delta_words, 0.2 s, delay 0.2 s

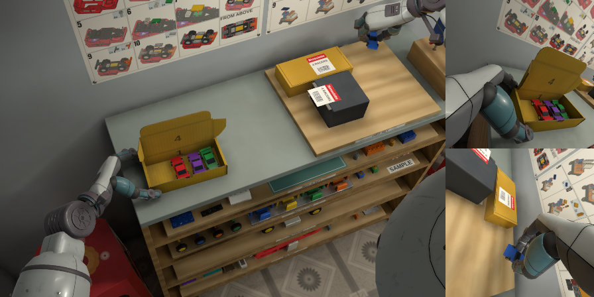R 444 972 1052, 6 92 39, -99 0 14, 20, tips 21 36 153, 30 79 154, 6 76 154. L -186 1035 613, 76 57 30, 35 4 -94, 89, tips 22 -3 153, 29 -112 155, 6 -113 154. Base. Camera 1863, 0 83 56, 100 0 0

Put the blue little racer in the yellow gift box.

R left 1 up 5 tipaway 0 close 15t501509498i500493498m500498499 L right 0 tipaway 0 close 16t500490501i500505500m500505500 B500500500
